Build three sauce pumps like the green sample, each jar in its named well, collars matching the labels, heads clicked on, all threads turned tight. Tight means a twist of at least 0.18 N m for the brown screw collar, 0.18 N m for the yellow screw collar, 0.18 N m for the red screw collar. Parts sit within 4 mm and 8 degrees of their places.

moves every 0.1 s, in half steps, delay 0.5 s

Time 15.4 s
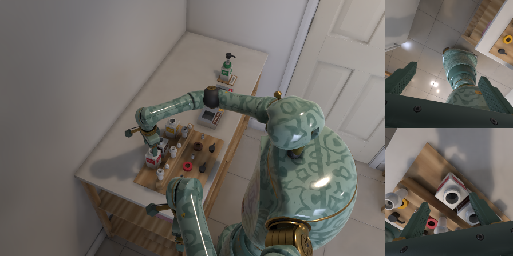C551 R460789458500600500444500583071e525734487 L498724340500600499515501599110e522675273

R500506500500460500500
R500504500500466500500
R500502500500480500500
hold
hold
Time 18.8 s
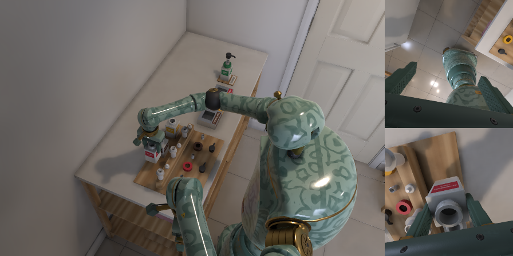C551 R461789459499600500407499537055e527738488 L498724340500600499515501599110e522675273

R567498592
R567510594
R567516594
R567516592
R567516592
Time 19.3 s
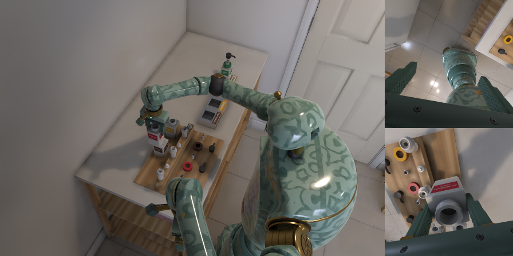C551 R467767468499600500407499537055e530725497 L498724340500600499515501599110e522675273

R565516593
R565516593
R567516592
R567514592
R567516592
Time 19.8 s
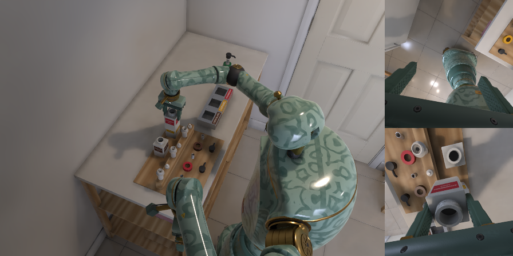C551 R484770492499600500407499537055e550725512 L498724340500600499515501599110e522675273

R565516590
R564516592502502501500
R565514593
R567514592
R567514592
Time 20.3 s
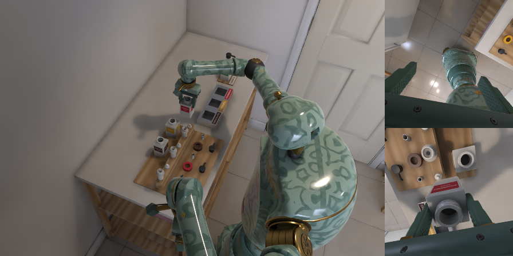C551 R501774516500600500407500537055e571722520 L498724340500600499515501599110e522675273

R565516590
R565516593
R567516592
R567516592
R565518590
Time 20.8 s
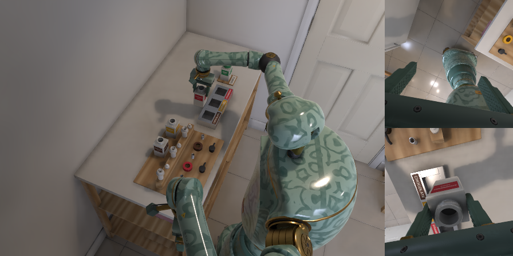C551 R518779539499600500407499538055e587716522 L498724340500600499515501599110e522675273

R561526585
R555538578
R543546559
R522548531
R507536510
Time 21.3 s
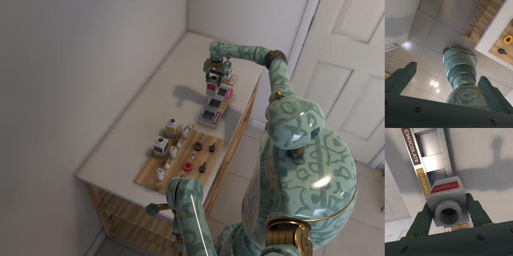C551 R535783563499600500407499538055e593712522 L498724340500600499515501599110e522675273

R500518500
hold
hold
hold
hold
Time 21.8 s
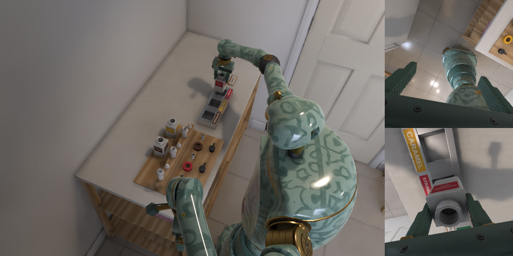C551 R546793578499600500407500538055e587718522 L498724340500600499515501599110e522675273

hold
R498498499
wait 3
R510504497
R518508493500502500500
R516510495
